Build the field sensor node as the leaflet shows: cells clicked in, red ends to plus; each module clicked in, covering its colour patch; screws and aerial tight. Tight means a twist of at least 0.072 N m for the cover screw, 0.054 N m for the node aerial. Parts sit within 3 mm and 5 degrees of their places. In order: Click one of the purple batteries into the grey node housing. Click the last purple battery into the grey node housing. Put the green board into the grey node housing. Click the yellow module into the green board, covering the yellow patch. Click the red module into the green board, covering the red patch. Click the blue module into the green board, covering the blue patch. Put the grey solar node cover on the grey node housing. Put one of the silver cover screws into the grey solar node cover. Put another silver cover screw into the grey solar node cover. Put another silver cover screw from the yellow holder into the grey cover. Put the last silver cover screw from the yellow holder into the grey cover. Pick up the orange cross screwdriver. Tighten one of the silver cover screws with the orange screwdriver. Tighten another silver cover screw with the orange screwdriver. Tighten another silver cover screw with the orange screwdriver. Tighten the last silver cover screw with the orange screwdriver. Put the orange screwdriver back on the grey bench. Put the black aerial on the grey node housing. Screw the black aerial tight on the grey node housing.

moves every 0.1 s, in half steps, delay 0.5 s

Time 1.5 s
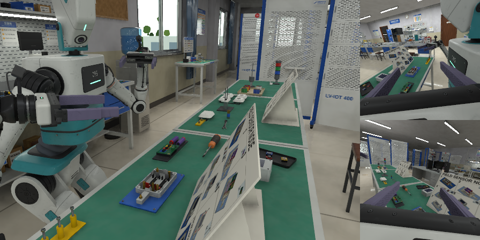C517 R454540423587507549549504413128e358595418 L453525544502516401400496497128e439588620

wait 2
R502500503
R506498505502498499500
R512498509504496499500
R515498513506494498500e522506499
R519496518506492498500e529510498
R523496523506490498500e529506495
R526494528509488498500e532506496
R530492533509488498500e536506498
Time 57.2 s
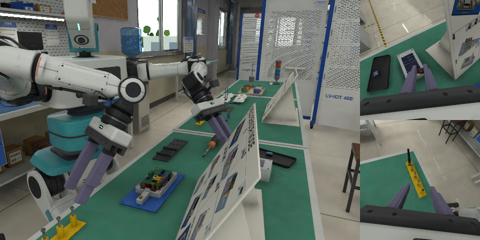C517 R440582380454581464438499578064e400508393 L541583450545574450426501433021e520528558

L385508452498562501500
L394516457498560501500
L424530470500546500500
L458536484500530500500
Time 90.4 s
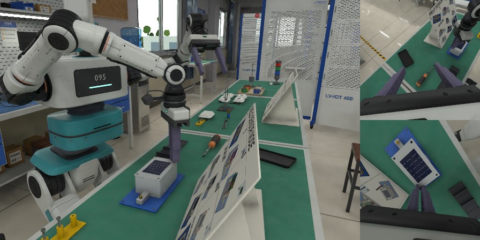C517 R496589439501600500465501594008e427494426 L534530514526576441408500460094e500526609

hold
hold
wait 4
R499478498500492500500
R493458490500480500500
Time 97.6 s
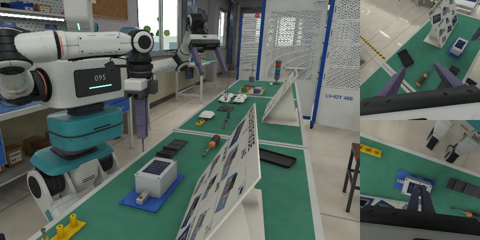C517 R474568435499600500511500599008e407505398 L534530514526577441408500460094e500526609

hold
hold
R500506500500502500500
R500514500501504502500
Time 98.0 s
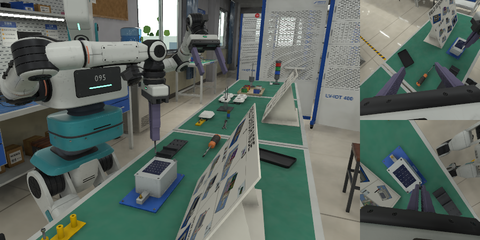C517 R481574445499600500460500592008e418509404 L534530514526577441408500460094e500526609

R499520498
R500522500
R500528500
R502536499
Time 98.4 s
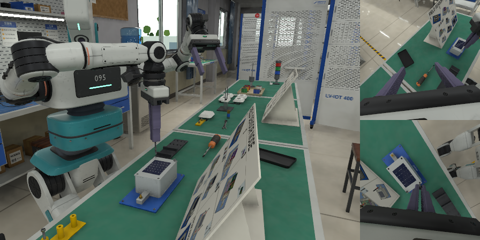C517 R481574445500600500459500591008e418510404 L534530514526576441408500460094e500526609

R502538499
R500534500
R498526501
R500520500
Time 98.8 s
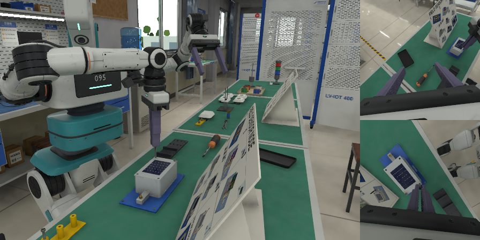C517 R481579445499600501461499592008e418512403 L534530514526576441408500460094e500526609

hold
hold
R500502500499548498500
R500502500500598500500e498482504
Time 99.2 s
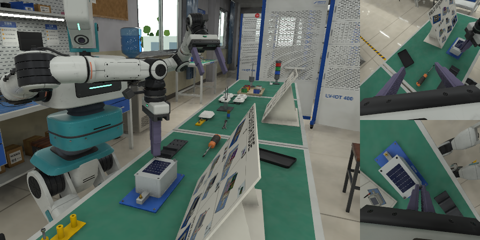C517 R481587445499600501461499592008e419516402 L534530514526576441408500460094e500526609

R500502500500614500500
R498502501498614501500
R498502501501614502500
R498502501501614502500e498480507
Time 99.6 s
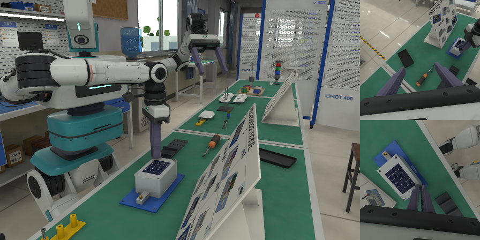C517 R481589445499600500466499594008e419517402 L534530514526576441408500460094e500526609

R498502501500612500500
R498502501500612500500
R498502501501614502500e500478510
R498502501501614502500
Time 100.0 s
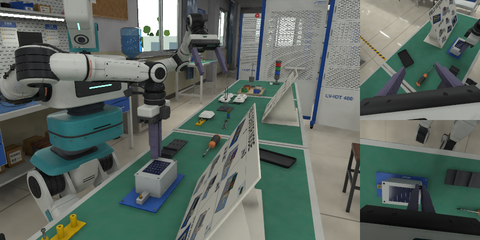C517 R481589445500600500549500587008e419513403 L534530514526576441408500460094e500526609

R498502501500614500500
R498502501498614501500
R498502501500614500500e501474517
R498502501500612500500
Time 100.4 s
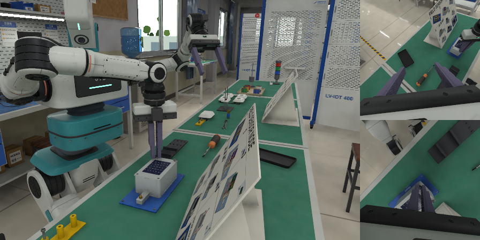C517 R481589445500600500598500518008e419509405 L534530514526577441408500460094e500526609

R498502501501612502500
R498502501501614502500e501472522
R498502501498614501500
R498502501498614501500
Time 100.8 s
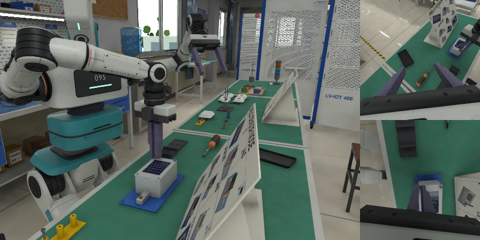C517 R481589445500600500576500435008e418504407 L534530514526577441408500460094e500526609

R498502501500612500500
R498502501500612500500e502470529
R498502501500614503500
R498502501500614503500
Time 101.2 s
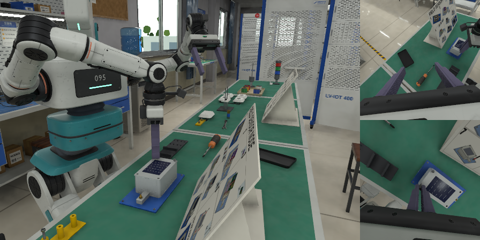C517 R481589445500600501499501400008e418498411 L534530514526577441408500460094e500526609

R498502501500614500500e500484520
R498502501500612500500e501496504
R498502501498612501500
R498502501500614503500
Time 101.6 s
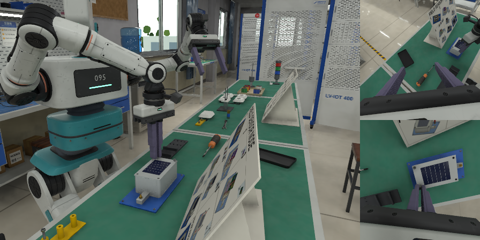C517 R481589445500600500423500436008e418492416 L534529514526576441408500460094e500526609

R498502501501614502500
R498502501500604500500
R498502501498564501500
R498502501500522503500
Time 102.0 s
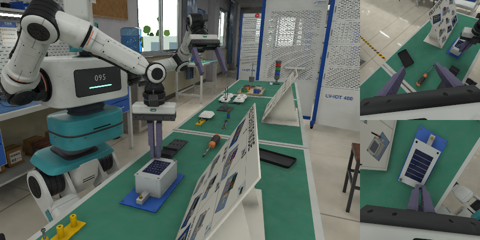C517 R481589445500600500402500519008e418488420 L534529514526576441408500460094e500526609

hold
hold
R498502501500498500514
R498502501500498500510
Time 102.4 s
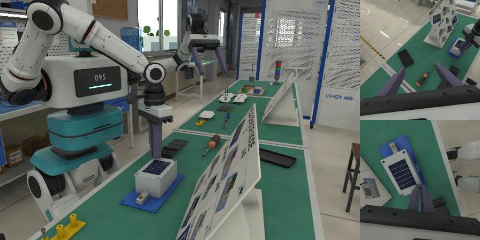C517 R481589445500600500445500584008e418482428 L534530514526577441408500460094e500526609

hold
hold
hold
hold
hold
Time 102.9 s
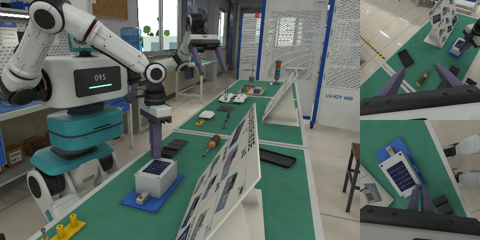C517 R481589445500600500449500586008e419482430 L534530514526576441408500460094e500526609

hold
R499478496500492500500
R492456486500480500504
R474450457500452500500
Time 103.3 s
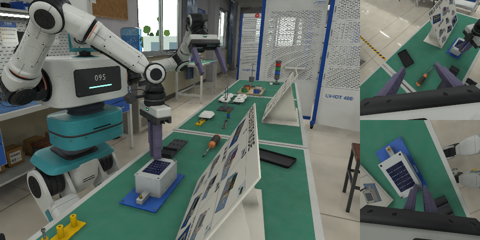C517 R481589445499600500448500586018e419482430 L534530514526576441408500460094e500526609

R453458425500424500500e433506418
R443470408500412500500e419538383
R439480400500410500500e417554387
R440486398498410501500e417548415
R438490402498408501500e420552428
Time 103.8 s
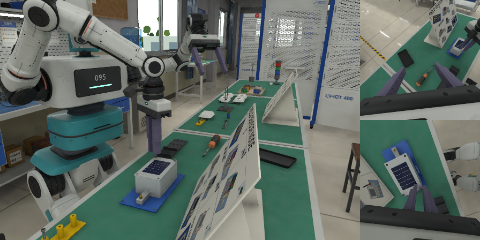C517 R479583443499600500438500579018e416481428 L534530514526576441408500460094e500526609

R438492402498408501500e422558437
R438498399498408501500e424552453
R438500399498408501500e429544466
R438502399498408501500e433542475
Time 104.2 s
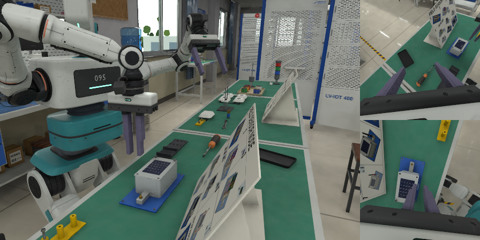C517 R466576422500600500403500523022e399487406 L534530513526576441408500460094e500526609

R439506400498408501500e438540482
R439510400498408501500e446540486
R439516400498408501500e452538489
R443524408498412501500e460534493
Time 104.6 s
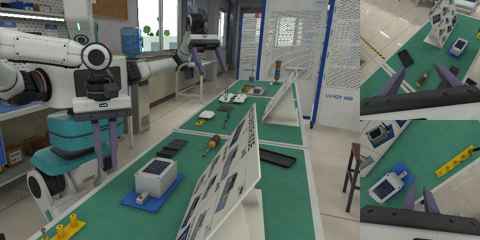C517 R452575399500600500411500454022e380499392 L534530514526576441408500460094e500526609

R458532432498428501500
R473534458498448501500
R489520478498472501500
hold
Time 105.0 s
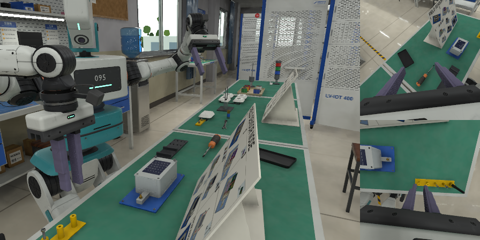C517 R439577377501600500462501407022e365508388 L534530514526576441408500460094e500526609

hold
hold
hold
hold
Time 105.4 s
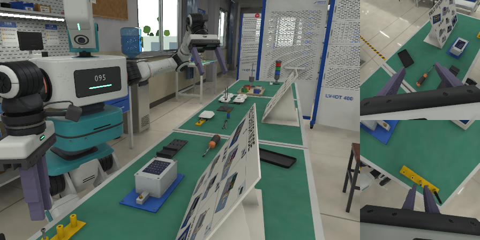C517 R430583364500600501510501400022e358515386 L534530514526576441408500460094e500526609

R500514500
R498528501
R498532501
R501528502
R500524500
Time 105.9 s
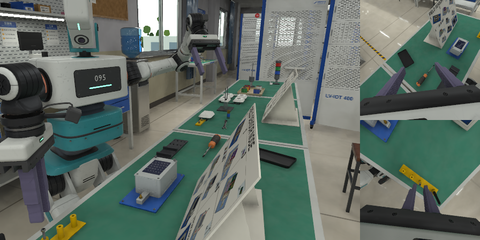C517 R430583364500600500511500401022e359515386 L534530514526576441408500460094e500526609

R500520500
R500512500
hold
hold
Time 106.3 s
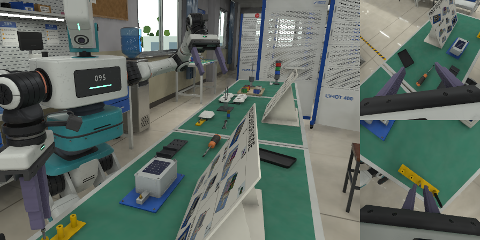C517 R430588364500600500511500401022e358517386 L534530514526576441408500460094e500526609

R500500500500500500478
hold
hold
hold
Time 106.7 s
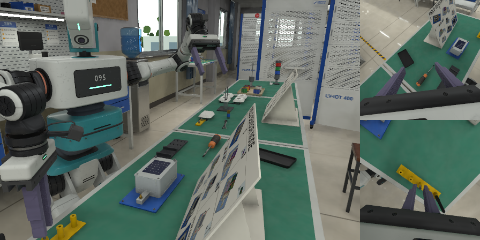C517 R430592364500600500511500401022e359518385 L534530514526577441408500460094e500526609

hold
hold
hold
hold
R500478500
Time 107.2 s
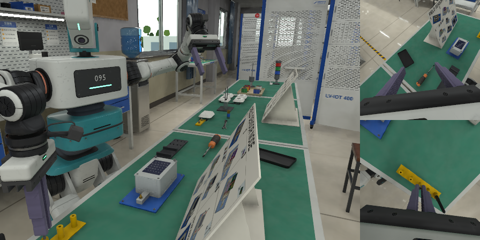C517 R430592364500600500511500401008e359518385 L534530514526576441408500460094e500526609

R500456500500498500500
R503444500500490500500
R508440507500478500500e506476505
R527442525500444500500e521472504
R548450544498412501500e540474503
R561462554498400501500e552474503
R566470558501398502500e559476505
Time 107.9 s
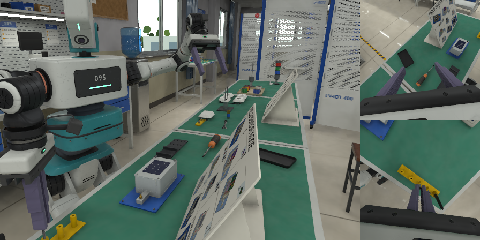C517 R430588364500600500512500401008e358517386 L534530514526576441408500460094e500526609

R569476561501398502500e562482506
R569480561500398500500e563486507
R569484561502398499500e563488510
R569488561502396499500e565490513
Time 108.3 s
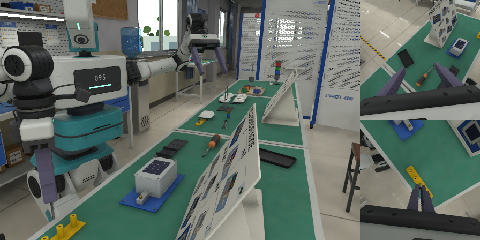C517 R436575369500600499551499414008e363512386 L534530514526576441408500460094e500526609

R570492559500396500500
R572494561499398498500
R570498562499398498500
R570502562500396500500
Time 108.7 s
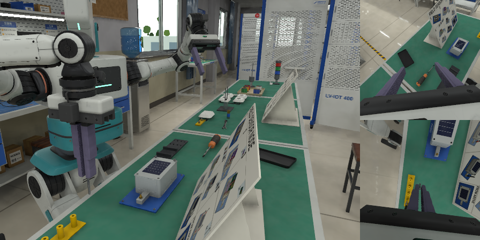C517 R451569382499600499597501476008e377507388 L534530514526577441408500460094e500526609

R570510559500396500500e570508529
R565520556499402498500e562510528
R545530539500424497500e542518516
R524536522502450499500
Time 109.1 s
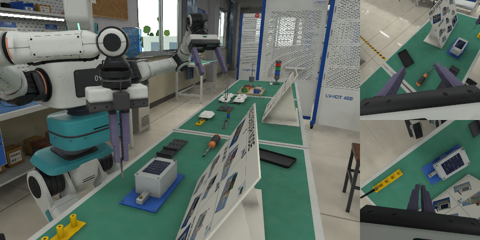C517 R467567396500600500585501553008e392506391 L534530514526577441408500460094e500526609

R510524507500474500500
hold
hold
hold
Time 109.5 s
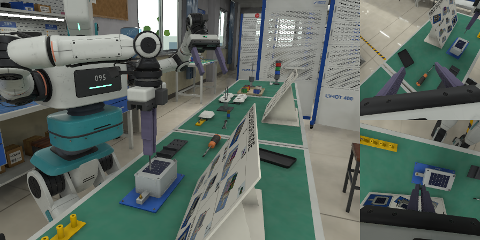C517 R482569409500600499523501597008e408508398 L534530514526577441408500460094e500526609

hold
hold
R500508500
R500514500
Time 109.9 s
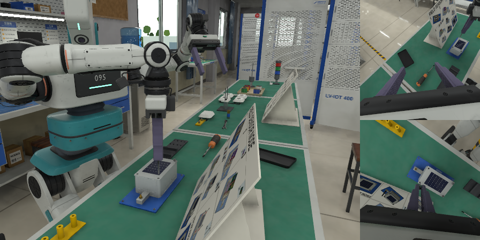C517 R486574412500600499498501600008e412511399 L534530514526576441408500460094e500526609

R499520498
R499522498
R500530500
R500536500
R500538500
